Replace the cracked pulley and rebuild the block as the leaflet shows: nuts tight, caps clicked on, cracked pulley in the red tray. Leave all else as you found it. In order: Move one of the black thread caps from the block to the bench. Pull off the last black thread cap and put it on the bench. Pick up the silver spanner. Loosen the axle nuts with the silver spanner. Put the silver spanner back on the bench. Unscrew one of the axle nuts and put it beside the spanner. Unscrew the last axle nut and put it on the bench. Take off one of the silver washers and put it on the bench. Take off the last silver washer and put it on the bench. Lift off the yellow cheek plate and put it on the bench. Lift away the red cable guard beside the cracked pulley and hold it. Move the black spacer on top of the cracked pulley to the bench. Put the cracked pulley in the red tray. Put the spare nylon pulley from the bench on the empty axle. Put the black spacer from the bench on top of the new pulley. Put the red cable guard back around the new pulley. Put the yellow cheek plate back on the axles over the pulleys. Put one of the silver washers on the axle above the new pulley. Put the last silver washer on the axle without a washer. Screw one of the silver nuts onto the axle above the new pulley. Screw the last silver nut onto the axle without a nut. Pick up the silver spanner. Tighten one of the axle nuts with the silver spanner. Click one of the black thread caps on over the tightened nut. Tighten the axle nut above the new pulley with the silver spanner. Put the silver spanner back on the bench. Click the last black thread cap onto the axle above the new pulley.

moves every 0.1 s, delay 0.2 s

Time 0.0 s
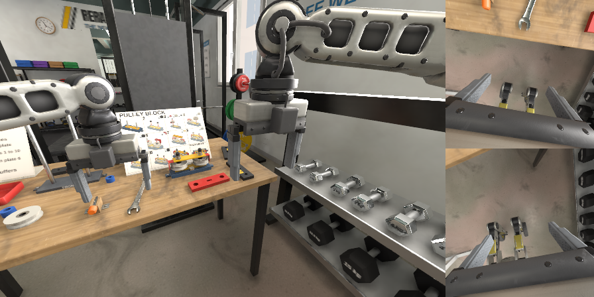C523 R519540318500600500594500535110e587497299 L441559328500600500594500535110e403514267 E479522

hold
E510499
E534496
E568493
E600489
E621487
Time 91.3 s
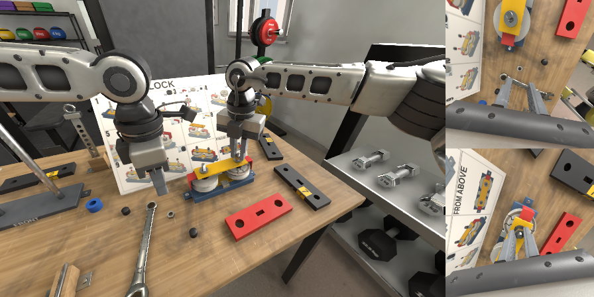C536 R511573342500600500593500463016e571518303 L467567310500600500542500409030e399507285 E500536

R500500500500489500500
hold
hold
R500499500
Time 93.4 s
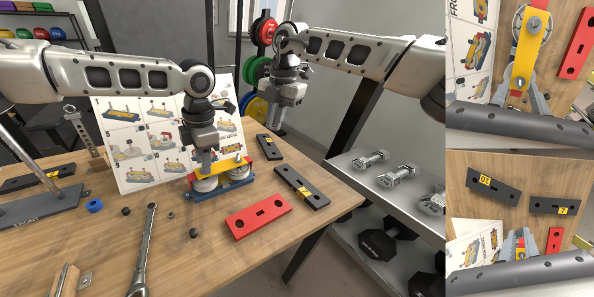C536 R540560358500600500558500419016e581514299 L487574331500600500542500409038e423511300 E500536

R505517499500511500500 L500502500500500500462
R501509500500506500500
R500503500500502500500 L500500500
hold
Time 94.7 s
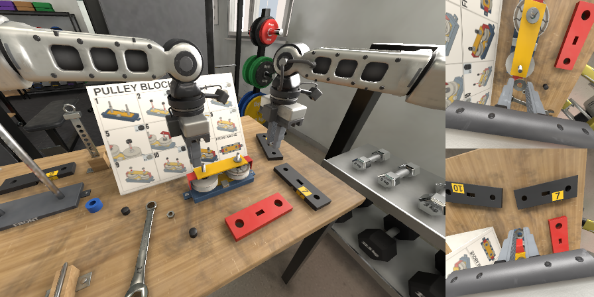C536 R535567347500600500542500409016e586515296 L480564327500600501542500409024e416505295 E500536

R466499460 L456503470e458507470
R466500461 L456507470e460512468
R467500461 L458512471e462516466
R467500460 L461521474e466521467
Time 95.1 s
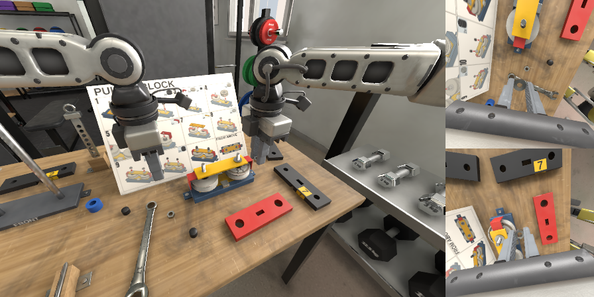C536 R518567327500600500542500409016e582511297 L459564313500600501542500409024e392508279 E500536

R466500461 L465530477e471524469
R466501461 L475540483e480523478
R467502461 L485545490
R468505461 L493542495
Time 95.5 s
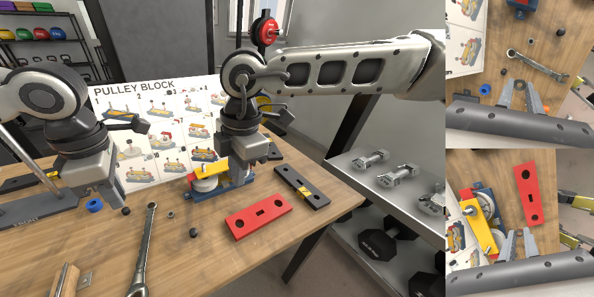C536 R503567310500600500542500409016e573507299 L443574302500600500542500409024e379517266 E500536

R468508462 L498536498
R468513463 L500527500
R470520465 L500518500
R477531472 L500508501
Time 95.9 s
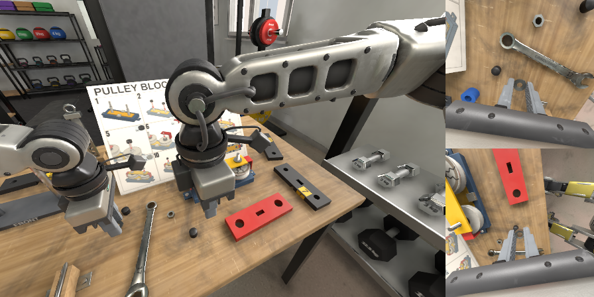C536 R491569295500600500542500409016e562506300 L440590300500600500542500409024e378523266 E500536

R484539481 L501502500500500500514
R492540491
R498535498
R500526500
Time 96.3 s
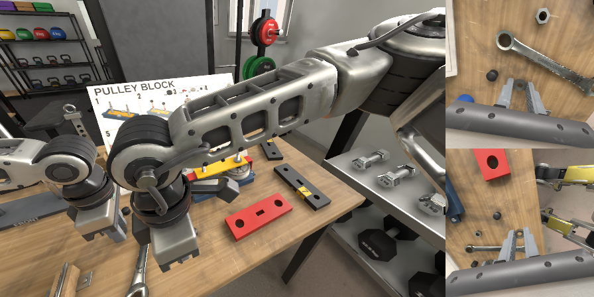C536 R480582283500600500542500409016e547510302 L441595300500600500542500409038e378524267 E500536

R500517500
R500509500
R500502501500500500514
hold
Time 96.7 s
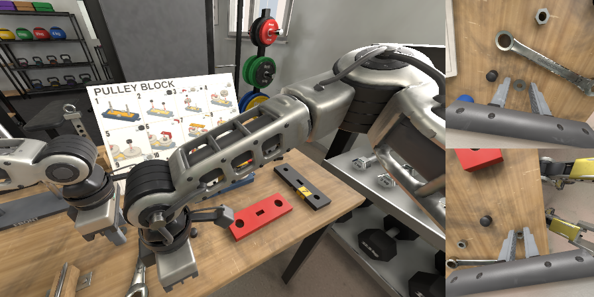C536 R479594282500600500542500409016e544516304 L441595300500600500541500409038e378524267 E500536

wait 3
R500500500
hold
hold
R500493500 L500493500
R500484500 L500485500
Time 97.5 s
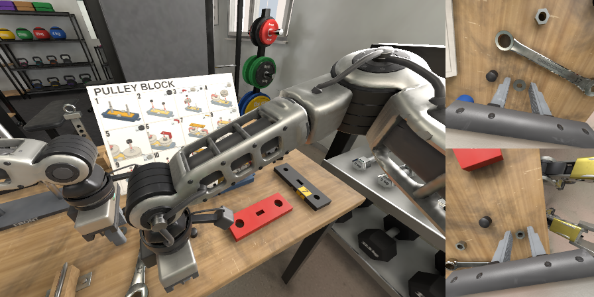C536 R479595283500600500542500409030e544516304 L441595300500600500541500409038e378524267 E500536

R500475500 L500475500
R501469501500500500508e506481495 L500468500e500487495
R504461507 L499462500
R507456514 L498460500
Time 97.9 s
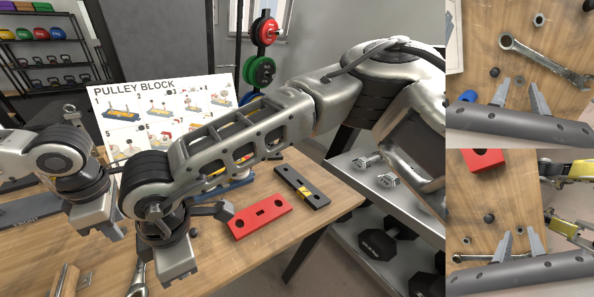C536 R479588283500600500542500409030e546513303 L441589300500600500542500409038e378523266 E500536

R513461525 L497464499
R518470535 L495471497
R521479542 L492482496
R523487544 L490493496
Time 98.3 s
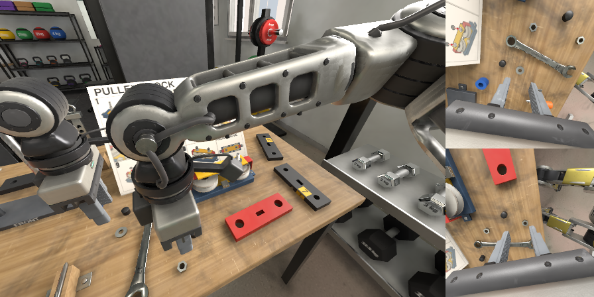C536 R484569291500600500542500409038e557505301 L440571300500600500541500409038e377517262 E500536

R524492546 L494499497
R524495547 L498500499
R524498547
R523500546
